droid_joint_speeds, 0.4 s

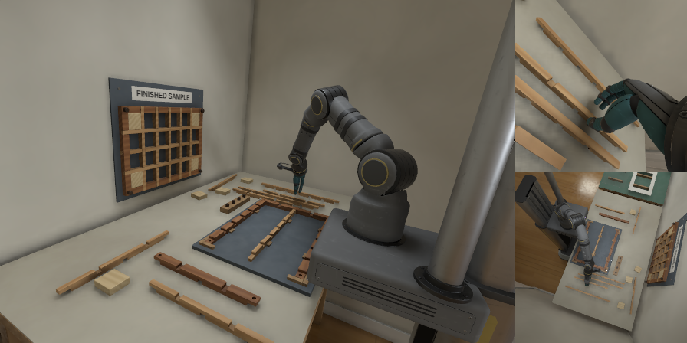R joints 30 49 -20 93 -40 20 86, 375 -421 854, 0 1 -100, -2 -100 -1, 25, tips 13 20 105, 21 58 105, 6 58 105. Torso joints 583. Base. Camera 101 663 1236, 39 -88 -27, -90 -43 9

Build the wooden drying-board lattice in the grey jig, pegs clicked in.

[0.01, 0.03, 0.00, -0.01, -0.02, -0.01, 0.02, 0.68, 0.000, 0.000, 0.000, 0.000, 0.000, 0.000, 0.000, 0.000, 0.000, 0.001, 0.000, 0.000, 0.000]
